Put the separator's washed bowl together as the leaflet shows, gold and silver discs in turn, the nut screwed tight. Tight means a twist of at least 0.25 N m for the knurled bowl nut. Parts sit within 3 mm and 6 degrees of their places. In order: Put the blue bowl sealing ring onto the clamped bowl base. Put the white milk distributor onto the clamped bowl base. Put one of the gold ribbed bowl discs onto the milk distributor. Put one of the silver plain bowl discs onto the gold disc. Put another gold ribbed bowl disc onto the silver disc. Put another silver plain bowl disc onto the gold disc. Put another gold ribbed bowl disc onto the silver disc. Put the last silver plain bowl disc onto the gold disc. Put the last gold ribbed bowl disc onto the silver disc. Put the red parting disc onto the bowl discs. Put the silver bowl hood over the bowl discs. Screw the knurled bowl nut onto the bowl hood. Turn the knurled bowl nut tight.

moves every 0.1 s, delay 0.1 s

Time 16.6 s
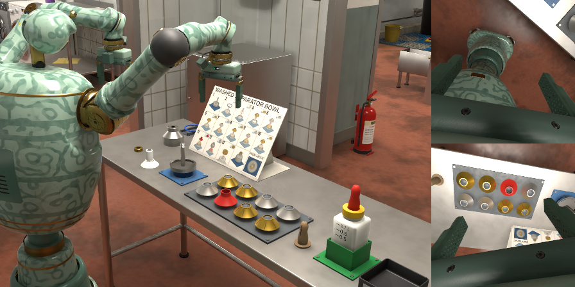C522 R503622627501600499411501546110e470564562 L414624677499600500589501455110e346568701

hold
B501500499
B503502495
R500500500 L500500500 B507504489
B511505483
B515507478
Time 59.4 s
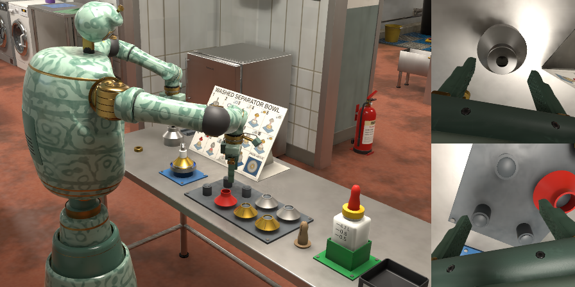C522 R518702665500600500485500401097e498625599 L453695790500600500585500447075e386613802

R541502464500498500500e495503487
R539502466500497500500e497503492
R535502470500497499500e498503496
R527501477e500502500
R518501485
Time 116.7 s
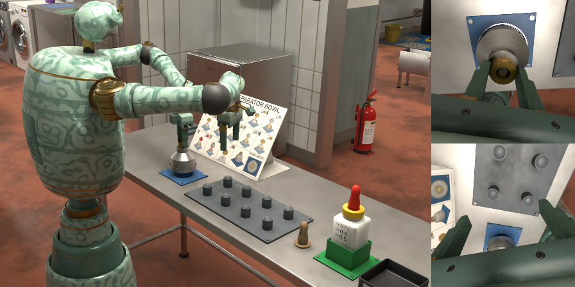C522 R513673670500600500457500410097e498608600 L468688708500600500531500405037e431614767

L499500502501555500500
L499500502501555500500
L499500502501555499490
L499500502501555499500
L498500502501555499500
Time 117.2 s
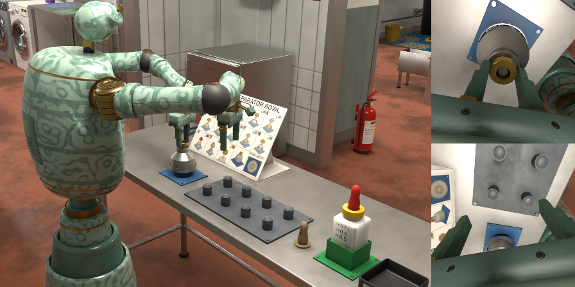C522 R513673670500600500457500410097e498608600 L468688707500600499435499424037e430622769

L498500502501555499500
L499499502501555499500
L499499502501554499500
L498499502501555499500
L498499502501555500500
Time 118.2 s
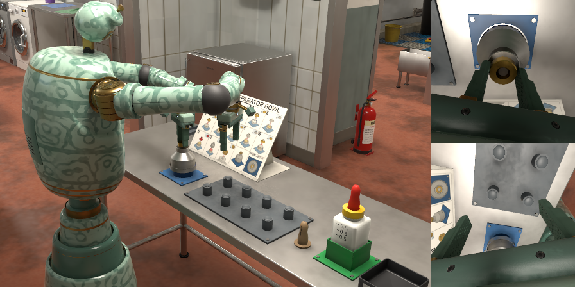C522 R513673670500600500457500410097e498608600 L468688707499600500464499593037e428637767

L499499503501554500500
L499499503501554500500
L499499503501555500500
L499499503501555500500
L499500503501550499500
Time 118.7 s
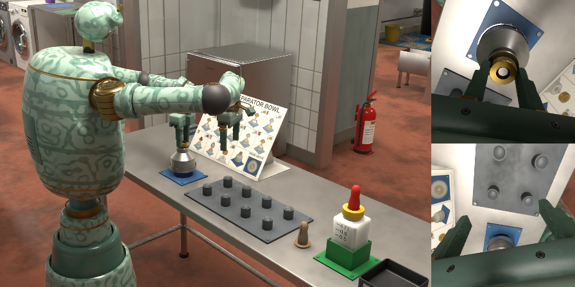C522 R513673670500600500457500410097e498608600 L468688707499600501561500579037e427644765

L499499503501530499500
L499499503501511500500
hold
hold
L499499503501499500510
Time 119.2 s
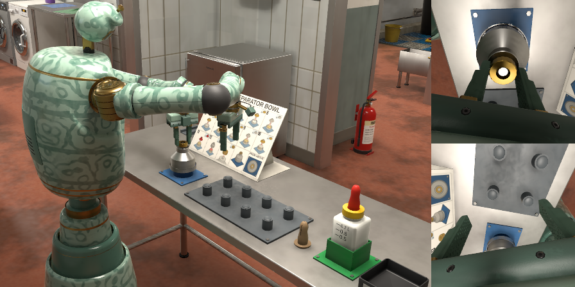C522 R513673670500600500457500410097e498608600 L468688707500600501591500542037e426648764

hold
L499500501
L500500498
L500500498500495500500
L500499500500476499500
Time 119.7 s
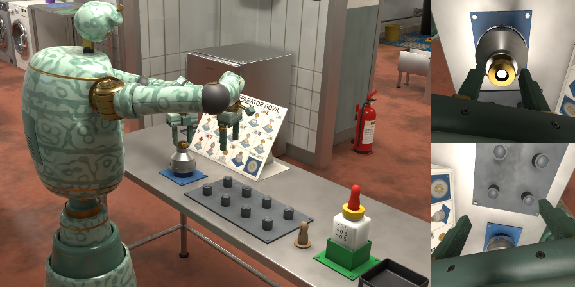C522 R513673670500600500457500410097e498608600 L468688708500600501590499543047e426647764

L500499500500457499500
L499499500500449499500
L499499500499448499500
L500499500499448499500
L500499500500449500500
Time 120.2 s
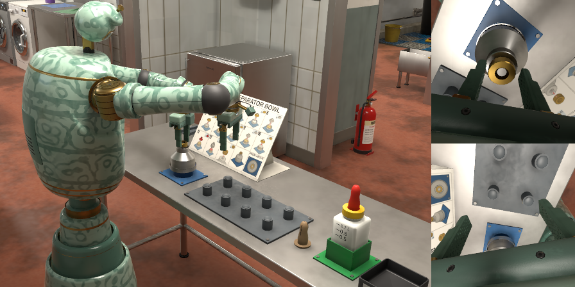C522 R513673670500600500457500410097e498608600 L468688707500600501538498592047e427640767

L500499500500448500500
L500500499499448499500
L500500500499447499500
L499499500500447499500
L499499500500448499500
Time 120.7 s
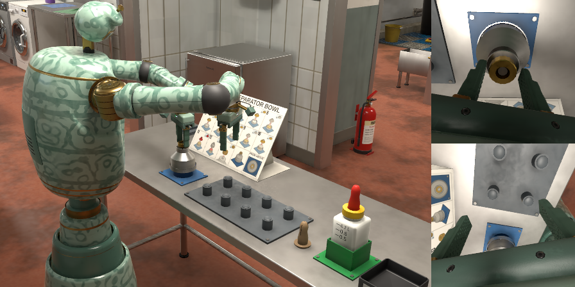C522 R513673670500600500457500410097e498608600 L468688708500600501444499583047e429631768

L500499499499448500500
L500499499499448500500
L500499500500448499500
L499499500500449499500
L499499499499448500500
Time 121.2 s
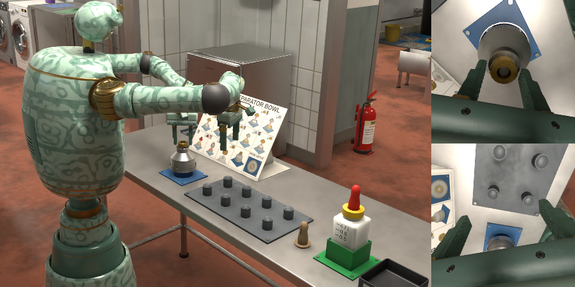C522 R513673670500600500457500410097e498608600 L468688708501600502400501500047e430622768

L499500499499447500500
L500500500499447499500
L500499500500448499500
L499499500500449500500
L499499499499448500500
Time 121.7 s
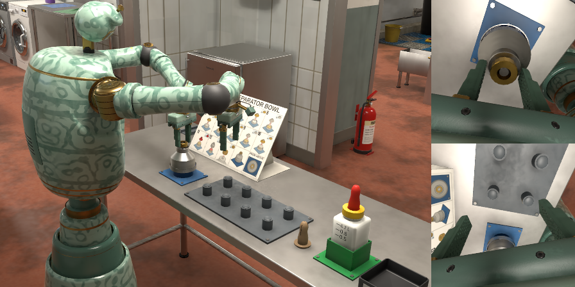C522 R513673670500600500457500410097e498608600 L468688708501600502444502417047e431613766

L499499499499448499500
L500499500499447499500
L500500500499448499500
L499500500499448500500
L499499499499454500483
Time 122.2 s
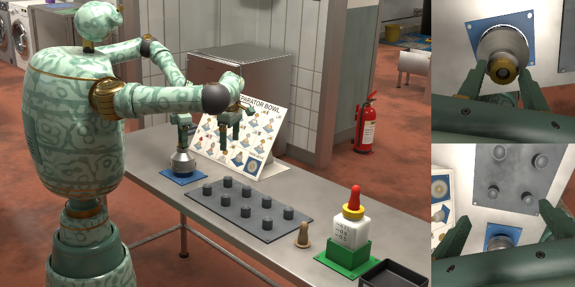C522 R513673670500600500457500410097e498608600 L468688708501600501539501408047e432604763

L500499500500471500500
hold
hold
L500499499500505500500
L500499500500524500490
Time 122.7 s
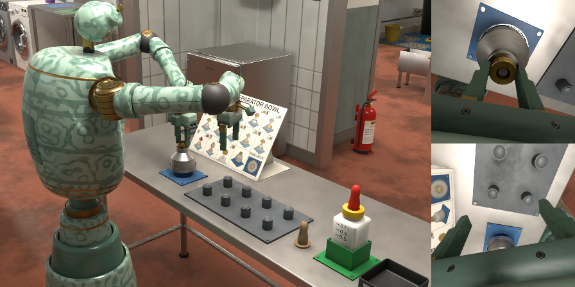C522 R512673670500600500457500410097e498608600 L468688708500600501575501434037e432600761

L500499500500543500500
L500499500501551500500
L500499500501552500500
L500499500501551501500
L500499500501552501500
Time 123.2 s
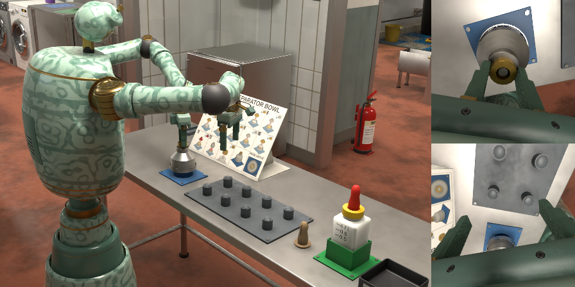C522 R513673670500600500457500410097e498608600 L468688708501600501512501401036e432607764

L500499501501552500500
L500499501501552500500
L500499501501552500500
L500499501501552500500
L500499501501552500500
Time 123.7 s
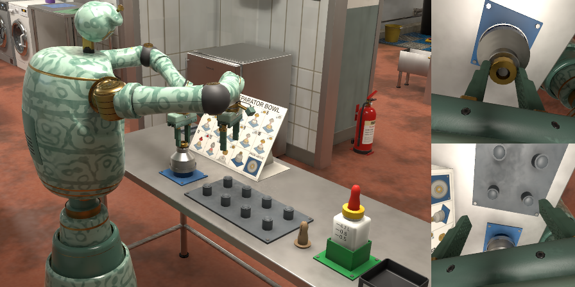C522 R513673670500600500457500410097e498608600 L468688707500600501425501434036e431615767

L500499502501552500500
L500499502501551500500
L500499502501552500500
L500499501501552500500
L500499501501552500500
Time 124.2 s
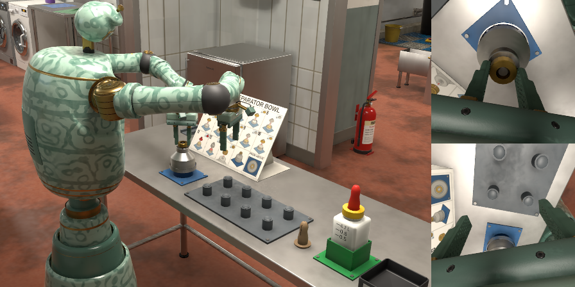C522 R513673670500600500457500410097e498608600 L468688707500600501403500526036e430623768

L499499501501552500500
L499499501501551500500
L499500501501551500500
L499500502501551501500
L499500502501552501500
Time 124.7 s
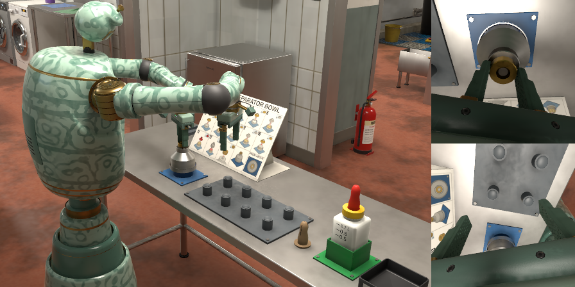C522 R513673670500600500457500410097e498608600 L468688707501600501467499594036e429631768

L499500502501552501500
L499500501501552500500
L499500501501552500500
L499500502501552500500
L499500502502547500500
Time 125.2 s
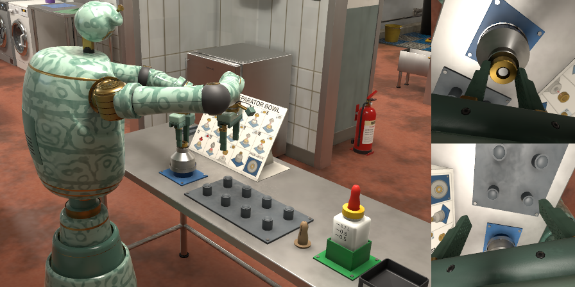C522 R513673670500600500457500410097e498608600 L468688707500600500559500581036e428638767

L499500502502528500500
L499500502501510500500
hold
hold
L499500502501500500511
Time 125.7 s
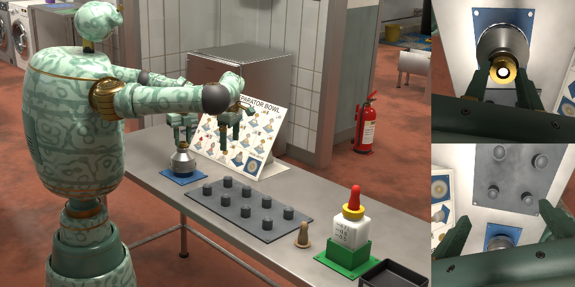C522 R513673670500600500457500410097e498608600 L468688707500600500589500547036e427641766

hold
L499499500
hold
L500499499500494500500
L500500499500475500500
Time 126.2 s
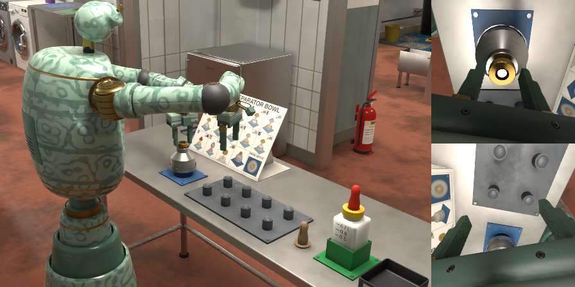C522 R513673670500600500457500410097e498608600 L468688708500600501589499546047e427641766

L499500500500457499500
L499500500500449499500
L500499500499448499500
L500499500499447500500
L499499499499447500500
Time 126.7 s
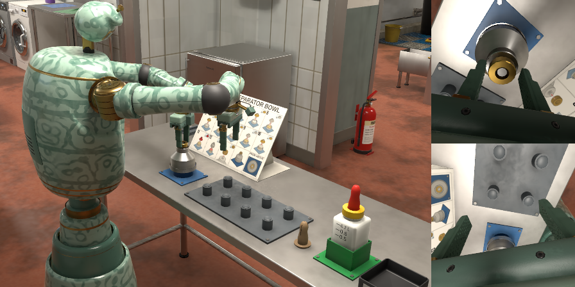C522 R513673670500600500457500410097e498608600 L468688707501600501534499594047e428635768

L499499499500447500500
L500499499500448499500
L500499500500448499500
L499499500499447500500
L499500500499448500500
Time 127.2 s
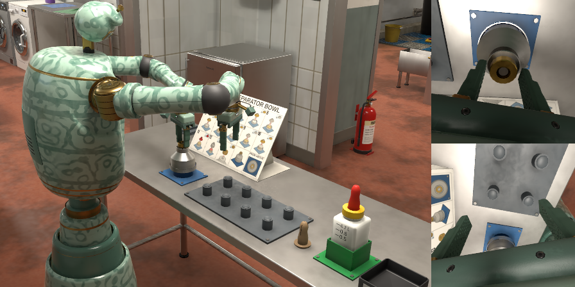C522 R513673670500600500457500410097e498608600 L468688707501600501440499580047e430626768

L500500500500447499500
L500499499500448499500
L499499499499447500500
L499499500499447500500
L500499500500448500500
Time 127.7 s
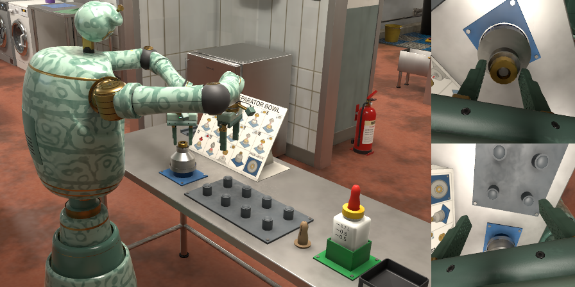C522 R513673670500600500457500410097e498608600 L468689707500600501400500494047e431617767

L500499500500447500500
L500500500499447499500
L499500499499448499500
L499499499499449500500
L499499500499448500500
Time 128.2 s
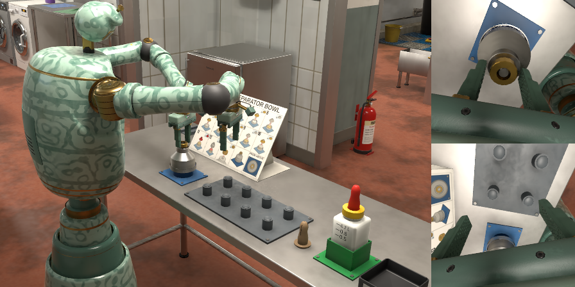C522 R513673670500600500457500410097e498608600 L468689708500600501450501413047e432608765

L500499500500447500500
L499500499500448500500
L500500499499448499500
L499499500499448499500
L499499500500453500482
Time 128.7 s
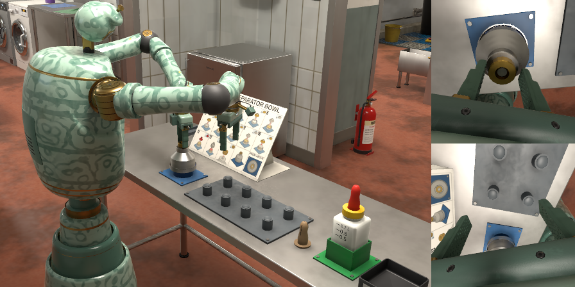C522 R513673670500600500457500410097e498608600 L468689708500600501545501411047e433599760

L500499500500471500500
hold
hold
L500499499500506499500
L500499499500524500500
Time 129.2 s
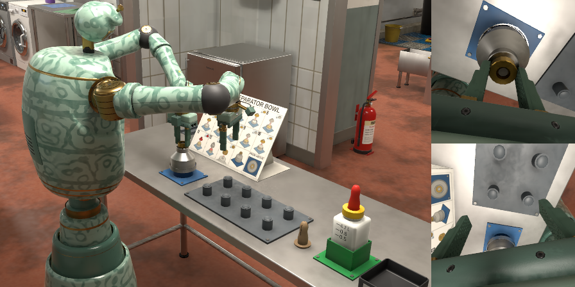C522 R512673670500600500457500410097e498608600 L468689708500600502579501439037e433595757

L500499500500543500490
L500499500500551500500
L500499500500552500500
L501499500500553501500
L501499500501552501500
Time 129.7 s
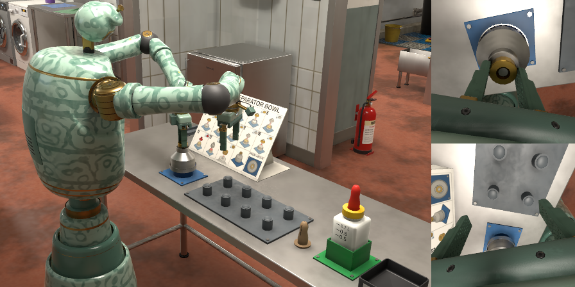C522 R513673670500600500457500410097e498608600 L468689708500600501519501402037e432602762

L501499500501552500500
L500499500500552500500
L500499500501553500500
L500499500501552500500
L500499500500552500500
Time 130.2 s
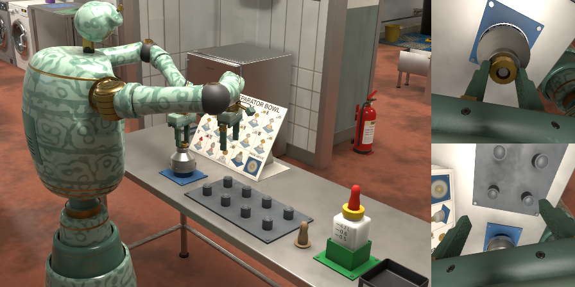C522 R513673670500600500457500410097e498608600 L468689708500600501429501429037e432611766

L500499501500552500500
L500499501501552500500
L500499501501552500500
L500499501501552500500
L500499501501552500500
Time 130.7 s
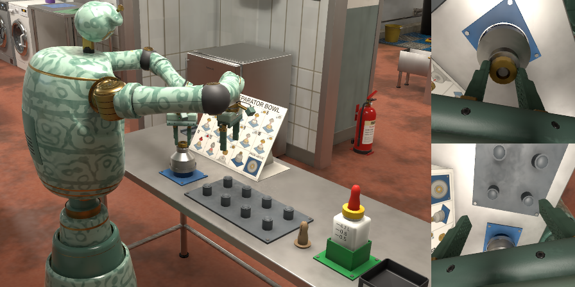C522 R513673670500600500457500410097e498608600 L468689708500600501402500519037e431620768

L500499501501552501500
L500499501501552501500
L500499502501551501500
L499499502501551500500
L499499502501551500500
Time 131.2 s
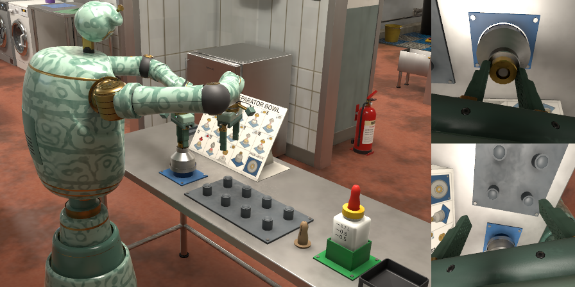C522 R513673670500600500457500410097e498608600 L468689707500600500460500592037e429628768

L499499502501552500500
L499499502501552500500
L499499502501552500500
L499499501501551500500
L499499501502547500500
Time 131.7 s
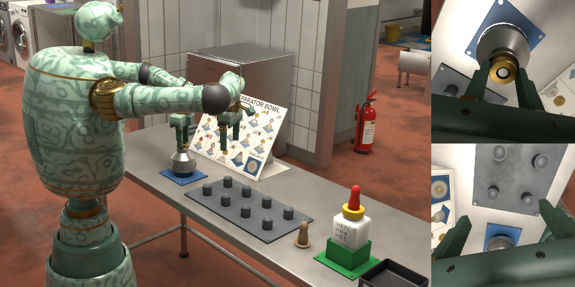C522 R513673670500600500457500410097e498608600 L468689707500600500553500585037e428635768

L499499502501528500500
L499499502501510500500
hold
hold
L499499502501499500510
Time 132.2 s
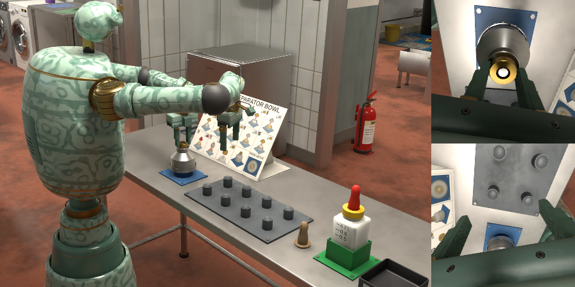C522 R513673670500600500457500410097e498608600 L468689707500600500585500553037e428638767

hold
L499500500
hold
L500500498500495500500
L499499499500476500500
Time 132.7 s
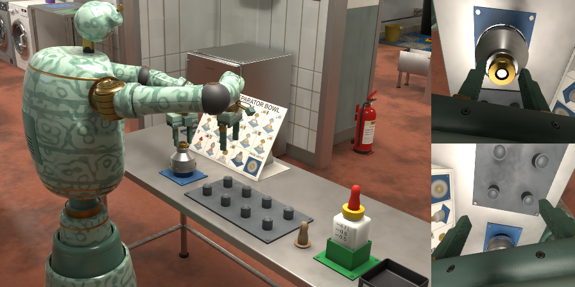C522 R513673670500600500457500410097e498608600 L468689708500600501584500553047e428638767

L499499500500457500500
L500499500500449499500
L500500500500448499500
L499500500499448500500
L499499500499448500500
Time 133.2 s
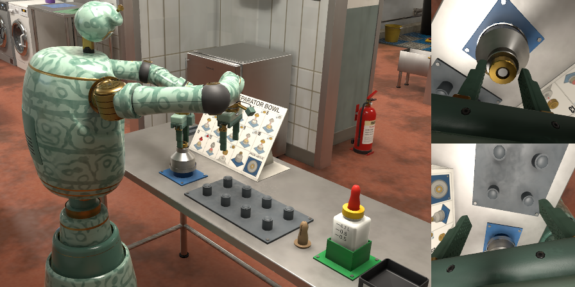C522 R513673670500600500457500410097e498608600 L468689707500600501528499596047e429632768

L500499500500449500500
L500499499500448500500
L500499499500448499500
L499499500500448499500
L499499500500448500500
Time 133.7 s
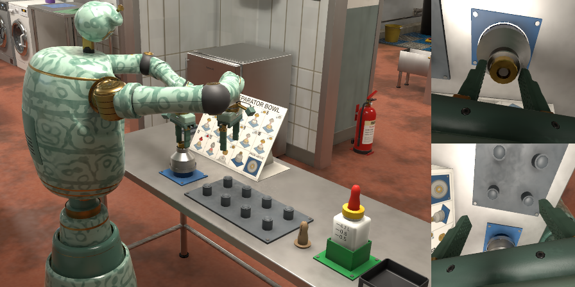C522 R513673670500600500457500410097e498608600 L468689707500600501436499577047e430623768

L500499499499448500500
L500500499499448500500
L499500500500448500500
L500499500500448500500
L500499500499449500500
